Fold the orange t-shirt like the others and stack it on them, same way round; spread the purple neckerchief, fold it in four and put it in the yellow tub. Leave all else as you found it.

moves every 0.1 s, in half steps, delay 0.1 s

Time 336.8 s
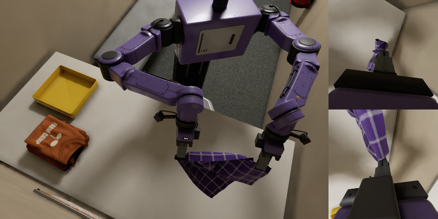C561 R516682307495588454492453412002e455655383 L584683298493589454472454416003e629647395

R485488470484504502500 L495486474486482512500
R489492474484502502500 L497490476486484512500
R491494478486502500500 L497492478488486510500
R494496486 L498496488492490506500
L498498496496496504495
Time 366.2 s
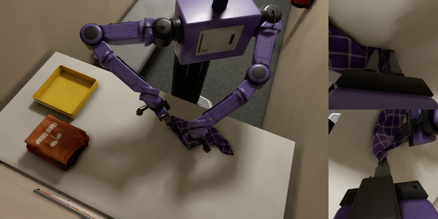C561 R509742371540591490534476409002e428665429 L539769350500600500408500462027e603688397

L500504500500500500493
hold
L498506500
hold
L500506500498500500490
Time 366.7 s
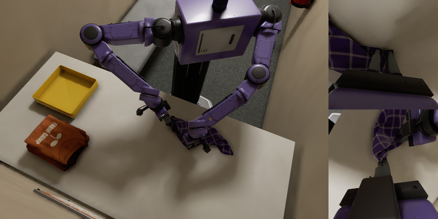C561 R509742371540591490534476409002e428665429 L539769350501600500408501462021e602688397

L500506500500500500490
L500506500500500500494
L500506500500500502494
L500506500500500502495
L500506500500500500495
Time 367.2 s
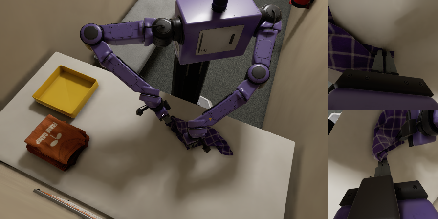C561 R509742371540591490534476409002e428665429 L539769350500600500408500462009e603687397

hold
hold
hold
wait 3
R500496496502502502500 L504490496500498502500
R500492494504506504500 L506474494500494502500
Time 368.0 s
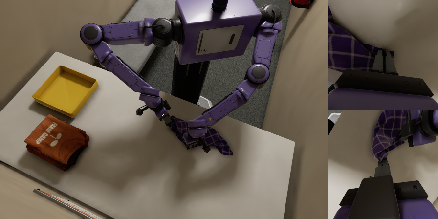C561 R509742371539591491534476409002e428665429 L539769350500600500408500461003e603687397

R500486490504508506500 L508458490
R502482490504508506500 L510450490502494500500
R502478488504506506500 L512444486502492500500
R502474484504508504500 L514440486502492500500
R501470480504510506500 L516436484500488502500e524470489
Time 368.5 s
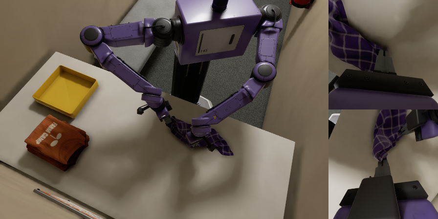C561 R509738368535593491529481406002e428666426 L541757347500600500410500456003e607680394

R501466478502512508500 L521432481498484502500e532468491
R503462476502514512500 L525428479498480502500e530466491
R503456472500516512500 L531426477498478502500
R503450470500516510500 L533424477498476502500
R503446468502514510500 L535424475496478502500
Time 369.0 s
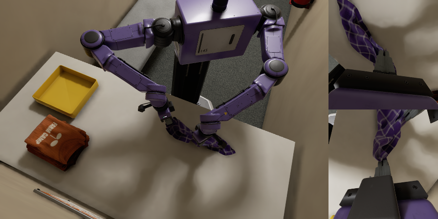C561 R509728362526596489519484403002e430666420 L547740342498600498418497442003e615671392

R503442466502514510500 L537422473496478502500
R505442466502514510500 L539420473498478502500e532462501
R507440464500514510500 L539418473498478502500
R507438464500514510500e521502451 L541420473498478502500
R507438464500514510500e524502449 L541420471496476502500
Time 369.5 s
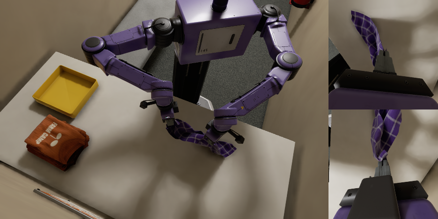C561 R510714353517598487509486401002e433667410 L556721335497600495430494429003e622661392

R507436462498516510500e524500449 L539420471494474504500
R509436460496516510500e525494451 L539420471492472506500
R509438462494516510500e529492453 L539422471492470506500
R511438462494516508500 L537424473492470506500
R511438462494514508500 L537428473492470504500
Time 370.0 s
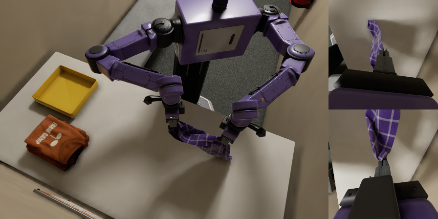C561 R512699344508598483498483402002e440665398 L565703328495599488449487415003e628651394

R511440462496514506500 L535432473494472504500
R509444464496514506500 L535434473494474504500
R511446466496514506500 L533438475494476506500
R511448468494512506500 L531442479492476504500e510480508
R511452470494510506500 L529448481494478504500
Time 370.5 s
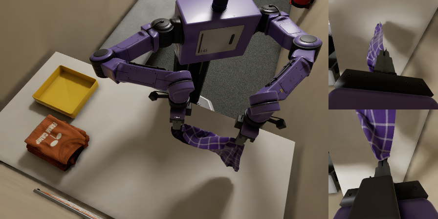C561 R515686336501598479488479403002e447660390 L573687322494598481468480407003e630644396

R509456472496510506500 L527452481494480504500
R509460474496508506500 L523456483494484504500
R507466478498508504500e525484481 L520462485496486502500
R504478486
R502490494 L506490496498496500500
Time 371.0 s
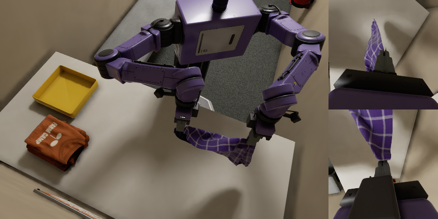C561 R516677331496597477482476404002e453655385 L578678319495597477481476405003e630640397

R500498500498500500500
hold
hold
hold
hold
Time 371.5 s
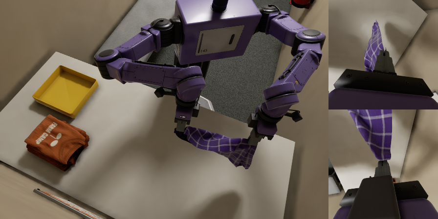C561 R516677330496597476482476405002e453655385 L578678318495597476481476405003e631640398

hold
hold
hold
hold
hold
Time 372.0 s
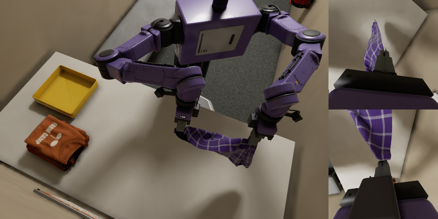C561 R516677330496597476482476405002e453655385 L578678318495597476481476405003e631640398

hold
hold
hold
hold
hold
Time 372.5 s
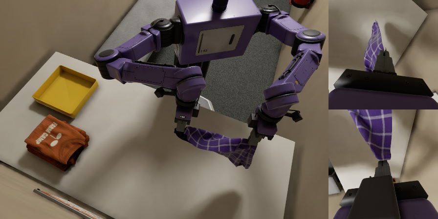C561 R516677330496597476482476405002e453655385 L578678318495597476481476405003e631640398

hold
hold
R497500480496500500500 L497498480496500502500
R491500460492500502500 L495498460492498502500
R486500444488500504500 L492500444488498504500
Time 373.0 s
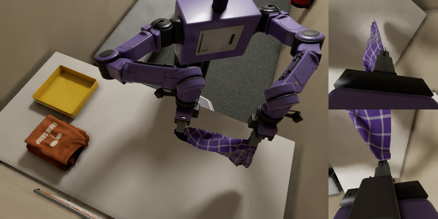C561 R516677327495596474482474405002e453656384 L578677315494596474482473405003e628641397

R484500439486500504500 L492502440486500502500
R484502439484502504500 L492502436484500504500
R484500439480502503500e508522490 L490500436480500503500
R484502439478500503500e502528494 L492500436478500503500
R484506441476500503500e498528498 L494502438476498503500
